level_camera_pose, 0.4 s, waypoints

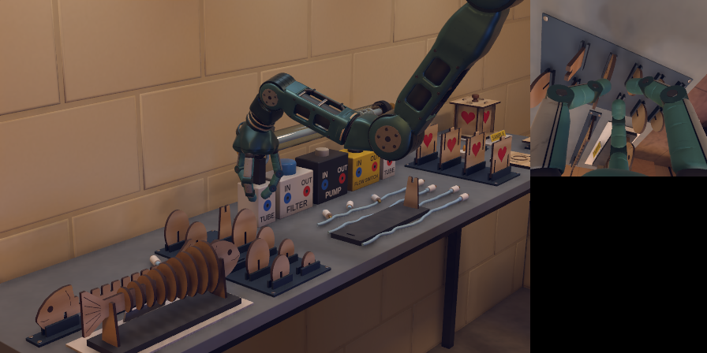R -21 573 1790, -1 100 -2, 66 -1 -75, 23, tips 0 -20 152, 17 10 153, -17 10 152. Base. Camera 711, 0 29 96, 100 0 0
R495643698499600498566499425023t500500500i500500500m500500500 B500500500

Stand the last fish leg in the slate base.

R479646705500600500575500434023
